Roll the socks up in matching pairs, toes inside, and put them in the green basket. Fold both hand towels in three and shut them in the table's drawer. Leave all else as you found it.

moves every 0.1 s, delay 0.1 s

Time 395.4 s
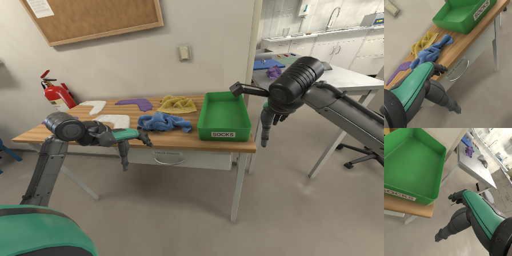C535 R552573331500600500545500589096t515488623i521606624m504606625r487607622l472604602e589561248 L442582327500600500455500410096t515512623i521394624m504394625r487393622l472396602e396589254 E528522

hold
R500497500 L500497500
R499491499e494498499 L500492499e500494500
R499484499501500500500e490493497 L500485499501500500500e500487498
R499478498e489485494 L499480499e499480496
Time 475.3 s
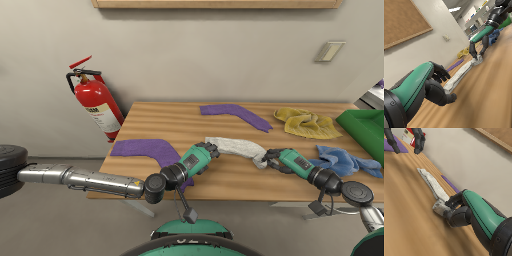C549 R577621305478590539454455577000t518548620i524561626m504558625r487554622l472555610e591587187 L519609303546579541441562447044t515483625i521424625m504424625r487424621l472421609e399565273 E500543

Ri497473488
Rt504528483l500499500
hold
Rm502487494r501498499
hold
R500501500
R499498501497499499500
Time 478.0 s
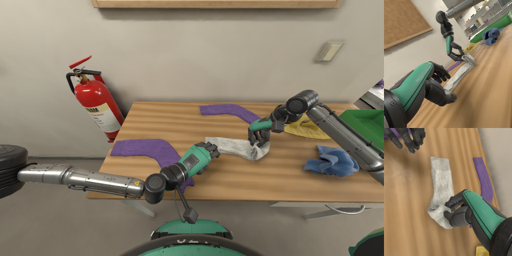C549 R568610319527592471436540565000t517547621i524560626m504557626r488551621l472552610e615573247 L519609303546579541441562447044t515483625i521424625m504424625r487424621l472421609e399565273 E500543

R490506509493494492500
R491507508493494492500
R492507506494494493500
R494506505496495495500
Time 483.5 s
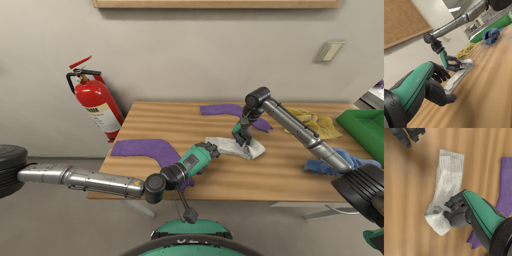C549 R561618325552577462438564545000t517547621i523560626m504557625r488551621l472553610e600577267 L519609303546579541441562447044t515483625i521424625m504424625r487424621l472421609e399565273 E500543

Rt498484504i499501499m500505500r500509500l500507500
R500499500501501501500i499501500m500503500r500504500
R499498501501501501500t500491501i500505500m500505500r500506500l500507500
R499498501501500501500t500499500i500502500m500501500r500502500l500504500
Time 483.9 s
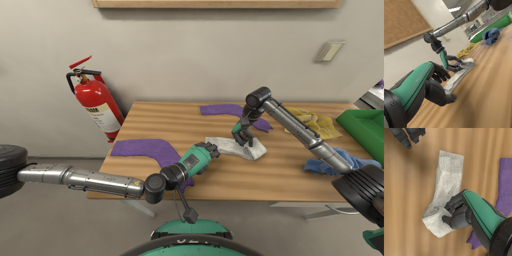C549 R561617325551578463437563546013t515532625i521560625m504561625r488561621l472561609e600578267 L519609303546579541441562447044t515483625i521424625m504424625r487424621l472421609e399565273 E500543

R499498501501500501500t500496500i500506500m500505500r500506500l500507500
R498497502501500502500t500500499i500502500m500502500r500501500l500502500
R496494503502500503500t500495500i500506500m500506500r500506500l500506500
R494490504504500504500t500499500i500501500m500502500r500501500l500501500
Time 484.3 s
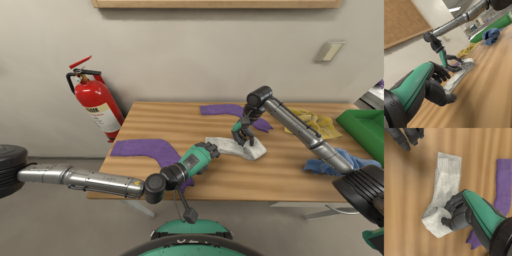C549 R560616326549579464436561547022t515528625i521565625m504565625r488566621l472567610e600578266 L519609303546579541441562447044t515483625i521424625m504424625r487424621l472421609e399565273 E500543

R491484506505500506500t500494500i500506500m500506500r500506500l501506500
R491480507505500507500t500498500i500501500m500501500r500501500l501502500
R496481503506501509500t500494500i500505500m500505500r500506500l500506500
R502484498508502511500t500498500i500501500m500502500r500502500l500501500
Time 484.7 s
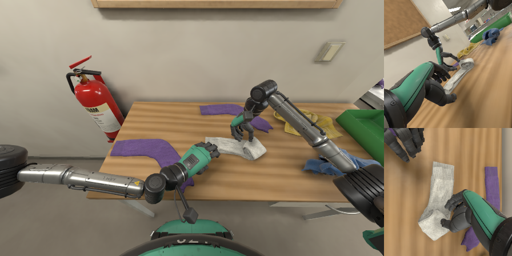C549 R557611328542585469431552551031t515524625i521570625m504570625r488570621l473572610e600577267 L519609303546579541441562447044t515483625i521424625m504424625r487424621l472421609e399565273 E500543

R509486495510503512500t500495500i500505500m500505500r500505500l500504500
R513487493510504513500t500499500i500502500m500501500r500501500l500501500
R514490491510504513500t500496500i500504500m500504500r500503500l500504500
R514494490510503513500t500498500i500501500m500501500r500501500l500502500
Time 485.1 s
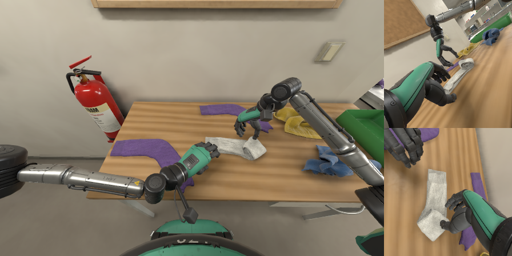C549 R559605327525595480426532559039t515520625i521574626m504574625r488574621l473576610e608576257 L519609303546579541441562447044t515483625i521424625m504424625r487424621l472421609e399565273 E500543

R514497490510503512500t500496500i500503500m500503500r500503500l500503499
R514500489510503512500t501498500
R514503489511503512500t501497500i500503500m500503500r500503500l500503500
R514506488511503512500
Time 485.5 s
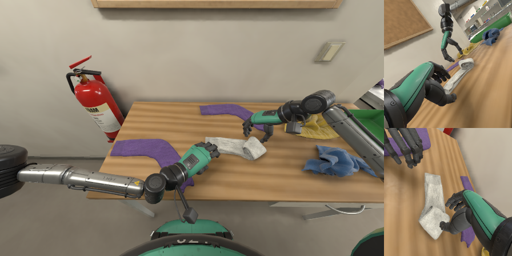C549 R564603323506600495425508566045t515517625i521577626m504577625r488577621l472579609e617574239 L519609303546579541441562447044t515483625i521424625m504424625r487424621l472421609e399565273 E500543

R514508488510503511500t500498500i500502500m500502500r500502500l500502500
R513509489508503509500t500498500i500502500m500502500r500502500
R510509491506503507500l500501500
R507507493504502505500
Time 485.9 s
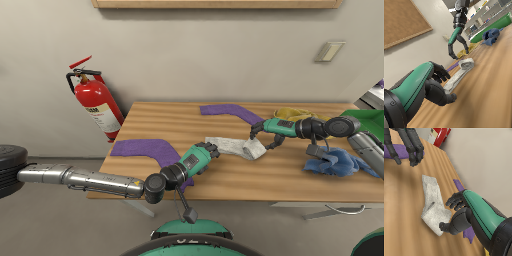C549 R569606319489599510429485569050t515515625i521579626m504579626r488579621l472582609e617576221 L519609303546579541441562447044t515483625i521424625m504424625r487424621l472421609e399565273 E500543

R504504496502501502500
hold
hold
R500500500500500500500
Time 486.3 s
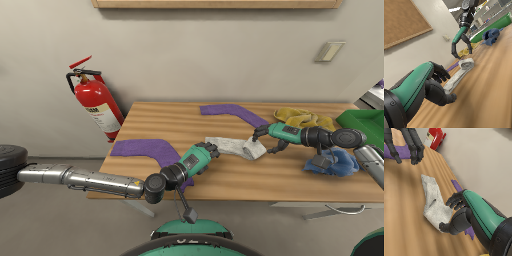C549 R571608317485598515431479570051t515514625i521580626m504580626r488580621l472582609e614579215 L519609303546579541441562447044t515483625i521424625m504424625r487424621l472421609e399565273 E500543

hold
hold
R500503500500501500500
R500506500500502500500t500499500i500501500m500501500r500501500l500501500
R501510499501503501500
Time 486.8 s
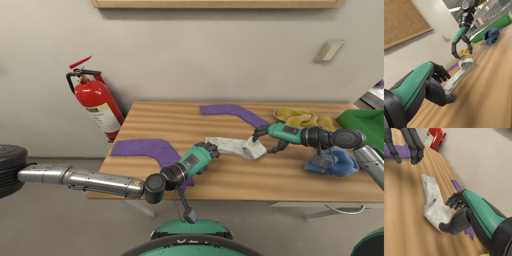C549 R571608318485598515432479570051t515514625i521580626m504580626r488580621l472582609e614579215 L519609303546579541441562447044t515483625i521424625m504424625r487424621l472421609e399565273 E500543

R501512499501504501500t500498500i500502500m500501500r500502500l500502500
R501513499501504500500i500501500m500501500
R500512498501504500500t500498500i500501500m500502500
R500512499501504501500i500501500m500501500r500501500
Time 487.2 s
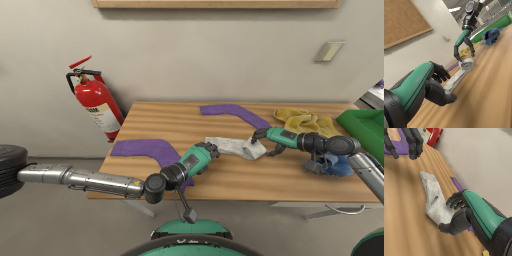C549 R571613317485597517436478573054t515512625i521581626m504581626r488582621l472584609e612581212 L519609303546579541441562447044t515483625i521424625m504424625r487424621l472421609e399565273 E500543

R500512499501504501500m500501500l500501500
R501510499
R500506499500502500500
R500503500
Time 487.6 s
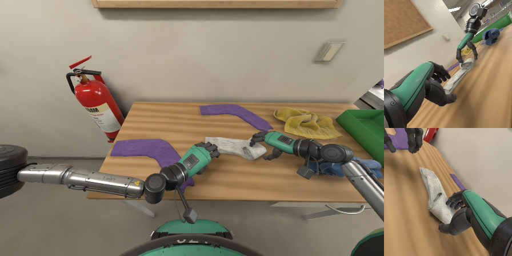C549 R571618317485597519440476576056t515511625i521582626m504582625r488583621l472585609e609583209 L519609303546579541441562447044t515483625i521424625m504424625r487424621l472421609e399565273 E500543

hold
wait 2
R500500500
R500501500
hold
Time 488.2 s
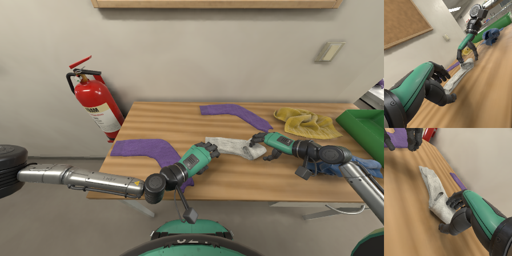C549 R571619317485597519441476577057t515511625i521582626m504583625r488583621l472586609e609583209 L519609303546579541441562447044t515483625i521424625m504424625r487424621l472421609e399565273 E500543

R500501500
R500502500
hold
R499502500
hold
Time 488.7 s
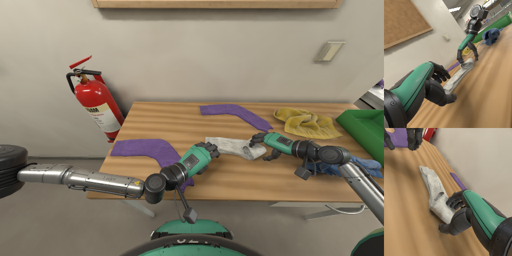C549 R572620317485597519441476577057t515511625i521582626m504583625r488583621l472586609e609583209 L519609303546579541441562447044t515483625i521424625m504424625r487424621l472421609e399565273 E500543

R500502500501500500500t500503500i500499500m500499500r500495500l501495500
R500502501501500501500t501510499i500495499m500497499r500494500l501494500
R499502502501500501500t501516498i500492499m500496499l500495500
R498501502502500501500t501521497i500489499m500493499r500497500l500496500
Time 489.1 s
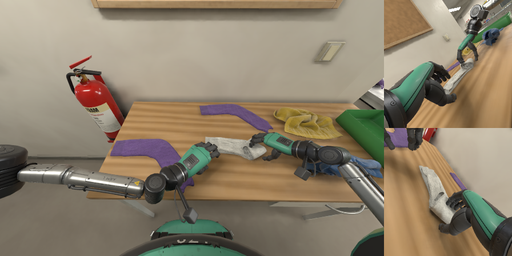C549 R571620317485597519441476577053t515514624i521581625m504582625r488579621l473581609e609583209 L519609303546579541441562447044t515483625i521424625m504424625r487424621l472421609e399565274 E500543

R499499502502500502500t501514498i500491500m500493500r500495500l500495500
R499500501502500502500t501511498i500491499m500492500r500494500l500494500
R499501501502500501500t500507499i500492499m500493500r500493500l500493500
R498501501502500501500t500502500i500495500r500493500l500493500
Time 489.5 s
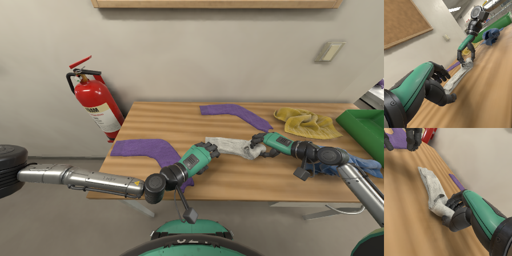C549 R571620318483596522441472576023t516534622i521569625m504573625r488573621l473575609e608584209 L519609303546579541441562447044t515483625i521424625m504424625r487424621l472421609e399565273 E500543

R499501502502500502500t499498501m500497500r500494500l500494500
R499501502502500502500t499496501i500499500m500498500r500495500l500495500
R499501501503500502500r500498500l500498500
R499501501503500502500t500495501i500501500r500501500l500501500
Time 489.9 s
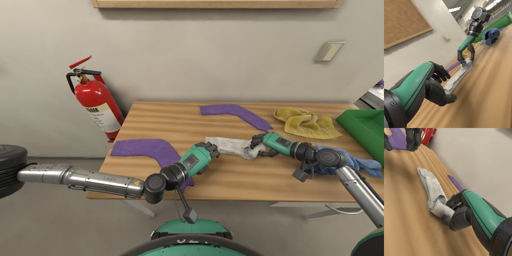C549 R570620319481595525442468575018t516534622i521565625m504568624r488565621l472567609e607585208 L519609303546579541441562447044t515483625i521424625m504424625r487424621l472421609e399565273 E500543

R499501501503500503500t500495502i500503501m500501501r500501500l500501500
R499501501504500503500t500502500i500499500m500500501r500499500l500499500
R499501501504500503500t501511497i500495499m500498499r500498500
R499502501504500503500t502519494i500490497m500495498r500497500l500498500
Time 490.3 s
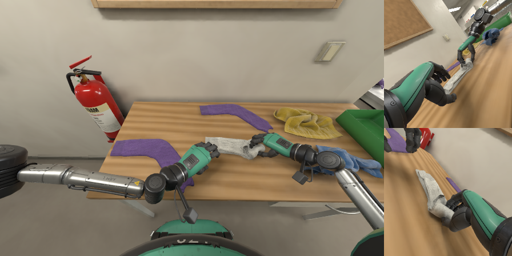C549 R570620320477593530443462573023t515530624i521567625m504568625r488565621l472567609e605587206 L519609303546579541441562447044t515483625i521424625m504424625r487424621l472421609e399565273 E500543

R499501502505500504500m500495499l500498500
R499501501506500504500i499492498
R499501500506500505500t501510497m500497499r500499500l500498500
R500501500507500506500i499491498m500496499r500498500
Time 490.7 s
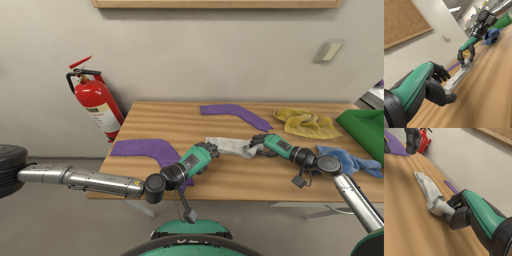C549 R569621320472589537445454570010t516540621i521563624m504564624r488563621l472564609e601589204 L519609303546579541441562447044t515483625i521424625m504424625r487424621l472421609e399565273 E500543

R500502501509500507500t501510497l500498500
R500503501510500508500t501511496i500490497m500496499r500498500
R499502500508500506500m500495499r500498500l500498500
R500501500504500503500i500489497r500498500
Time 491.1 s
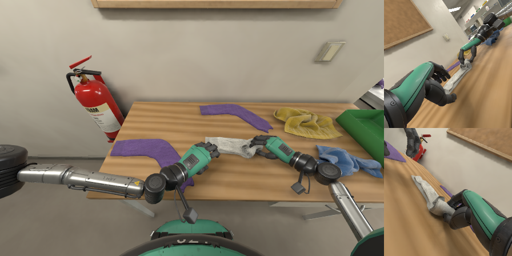C549 R569621321463580547451440563009t516540621i521563625m504564624r488561622l472562609e593594202 L519609303546579541441562447044t515483625i521424625m504424625r487424621l472421609e399565273 E500543

hold
Rt501512496r500498500
R499501501
Rm501495498l500499500
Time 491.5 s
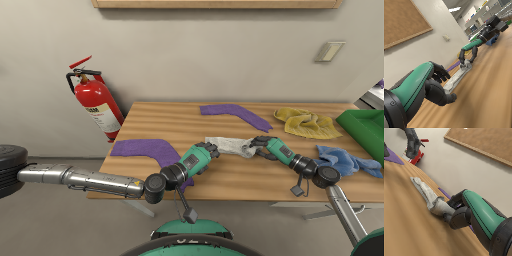C549 R568621321461577550453436561008t516540622i521563625m504563625r487560622l472561609e591595202 L519609303546579541441562447044t515483625i521424625m504424625r487424621l472421609e399565273 E500543

Ri499488496r500498499
Rt501512495
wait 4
R499501501
hold
R500501500
hold
hold
R500501501
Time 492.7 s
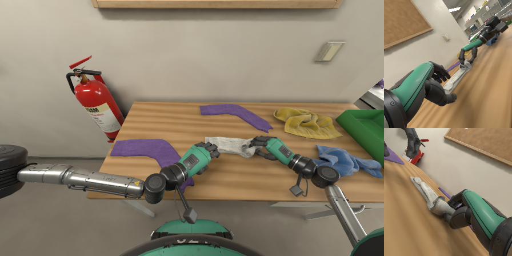C549 R568621321461577550453436561008t516541622i520563625m504563625r487559622l472560609e591595202 L519609303546579541441562447044t515483625i521424625m504424625r487424621l472421609e399565273 E500543

hold
hold
R499501500
hold
hold
hold
R500501501
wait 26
R499498501498500498500 L498500500
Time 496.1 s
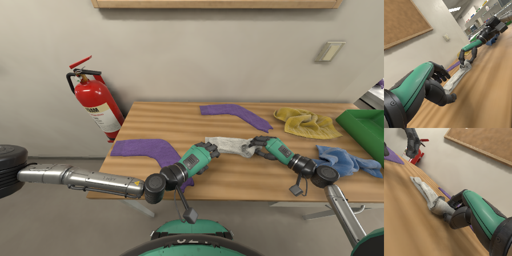C549 R568621322461577550453436561008t516541622i520563625m504563625r487559622l472560609e591595202 L519609303546579541441562447044t515483625i521424625m504424625r487424621l472421609e399565274 E500543

R499494502495499496500 L496500500
R498490502492497493500 L494499499500499500500
R498488503490496492500 L493499499
R497487504489496491500 L493500499500499501500
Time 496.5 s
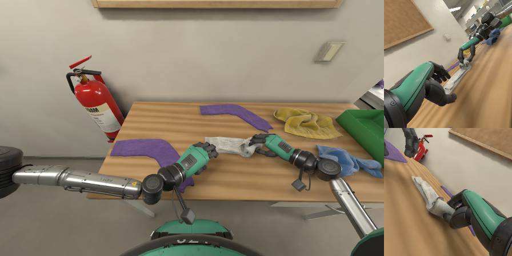C549 R568619322466584542446446565008t516540622i520563625m504563625r487559622l472560609e597592204 L517609302546579541442562447044t515483625i521424625m504424625r487424621l472421609e398564272 E500543

R497487504490496491500m500495498 L493500498500498501500
R496488504490495491500 L493500498
R496490504491494491500r500499500 L493500499
R495491504492493491500 L494500499500499500500
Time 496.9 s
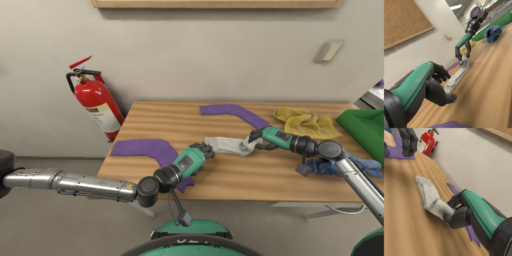C549 R567614323476593526435464568008t516540622i520563625m504563625r487559621l472560609e609585213 L514609302544579542442561446044t515483625i521424625m504424625r487424621l472421609e396564270 E500543

R495491504492493490500t501513495 L495500499
R494491504491493490500 L496500499
R494491504492493491500 L496500499500499500500
R493493505492493491500t501514495 L495500499
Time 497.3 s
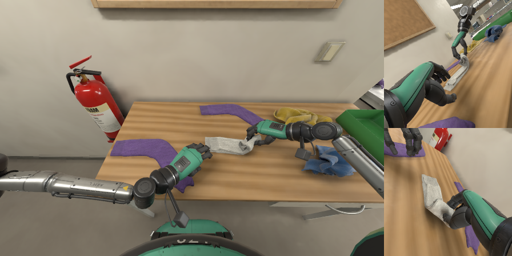C549 R565611324488599512425483563008t516539622i520562625m504562624r487558622l472560609e616578225 L512609302544579543443561445044t515483625i521424625m504424625r487424621l472421609e394563268 E500543

R493494505492493490500i500489497 L495499500
R492496504492493490500r500499500 L495499500500499500500e497496498
R492498504493492491500m500495499l501499500 L495500499e498497499
R491499504494492490500t501515494i500488497 L495500499
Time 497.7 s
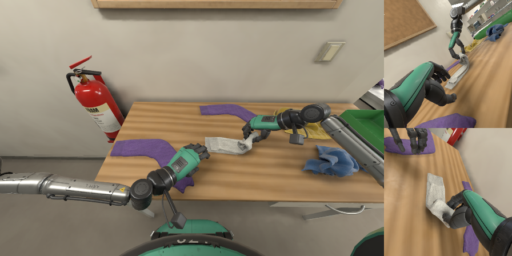C549 R562609325502600500417502556008t516539623i520562625m504562624r487558622l472560609e617575238 L510609301543579543444561444044t515483625i521424625m504424625r487424621l472421609e392563267 E500543

R490500504494491490500r500499500 L496500499500499500500
R489499504495491490500t501516494i500488496m500495498r500498500l500499500 L496499499
R489500503495491490500 L495500499
R489500503495491489500l500499500 L495500499500499500500
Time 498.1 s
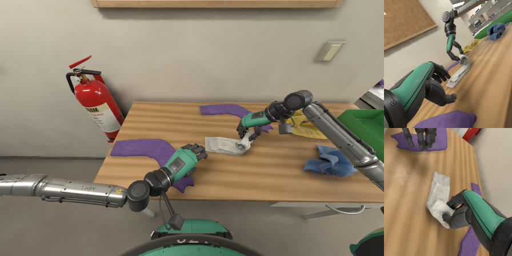C549 R559609327518598493412519544008t517539623i521561625m504561625r487557622l473559609e613575250 L508609301543579544444561444044t515483625i521424625m504424625r487424621l472421609e391562266 E500543

R488501503495491489500t500517493i499488496m501495498 L495500499
R488501503496491490500 L495500499
R488501503496491490500 L495500499500499500500
R488502502496492489500 L495499499
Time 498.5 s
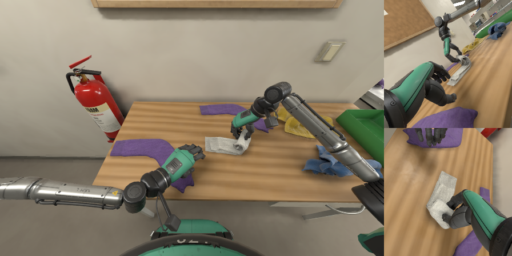C549 R555609328534593490411536530008t517538623i520561625m504560624r487556622l473558609e606576261 L505609301542579544445561443044t515483625i521424625m504424625r487424621l472421609e389561264 E500543

R489503502497492488500 L494499499500499500500
R489505501498492488500 L493500499
R489507501498492488500 L493500498500499500500
R490508500498492489500 L494500498
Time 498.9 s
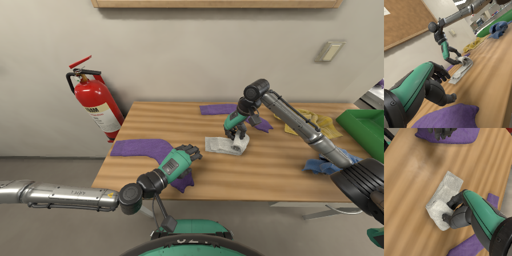C549 R550611329551585491417552517007t517538623i520561625m504560624r487556622l473558609e599575269 L503609300542579545446561443044t515483625i521424625m504424625r487424621l472421609e388560262 E500543

R491508500498493491500 L494500499500499500500
R493507501498495493500 L495500499
R495505500499496495500 L497499499500499500500
R498502500500498497500
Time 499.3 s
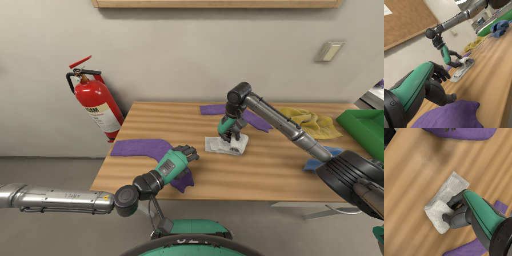C549 R547614329563578493423563508007t517538623i520561625m504560624r487556622l473558609e593576274 L500609300541579545446561442044t515483625i521424625m504424625r487424621l472421609e386560259 E500543

R499500500500499499500r500499500 L500500500
R500500500 L500500500
hold
hold
Rl500499500
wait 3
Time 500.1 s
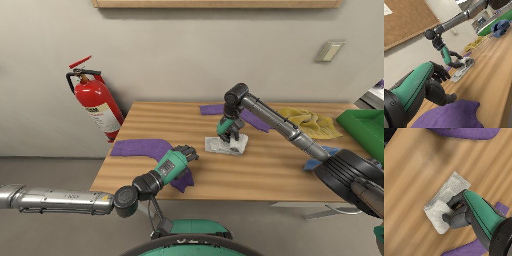C549 R547614329564577494424564507007t517538623i520561625m504560624r487556622l473557609e592576275 L500609300541579546447561442044t515483625i521424625m504424625r487424621l472421609e386560259 E500543

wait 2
R499500499500498499500
R497502499500497498500
R495503498500495498500
R494504498500493497500
R494504497499493497500
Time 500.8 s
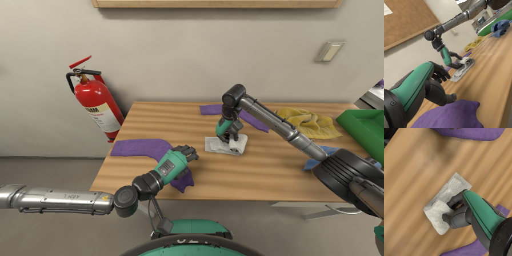C549 R546615329566575497425566504007t517538623i520561625m504560624r487556622l473557609e591576276 L500609300541579546447561442044t515483625i521424625m504424625r487424621l472421609e386560259 E500543

R494503497499494497500
R495503498500495497500
R496502499500496498500
hold
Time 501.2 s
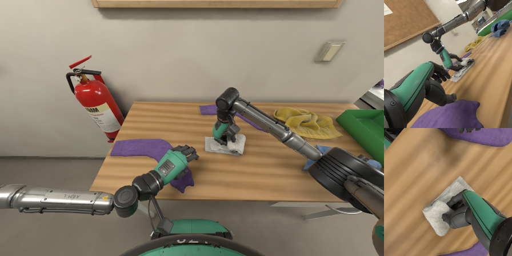C549 R544617328569572503428569497007t517538623i520561625m504560624r487556622l473557609e589576277 L500609300541579546447561442044t515483625i521424625m504424625r487424621l472421609e386560259 E500543

hold
hold
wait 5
R500500500500500501500t500516494m500496499
Rt500515495i500490497
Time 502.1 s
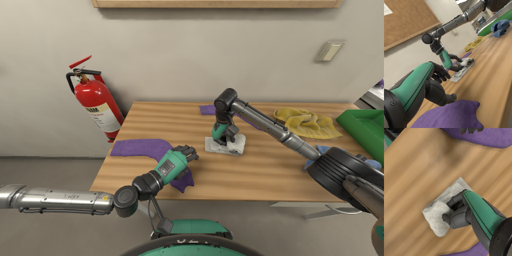C549 R543617328569572504428570495007t517538623i520561625m504560624r487556622l473557609e589576277 L500609300541579546447561442044t515483625i521424625m504424625r487424621l472421609e386560259 E500543

R500499500500500502500t499514495
Rt499509497i500492498m500498499r500501500l500502500
R500499501500499501500t498500499i500497499m500501500r500505500l500505500
R500499501500499501500t498492501i500502500m500504501r500508500l500507500
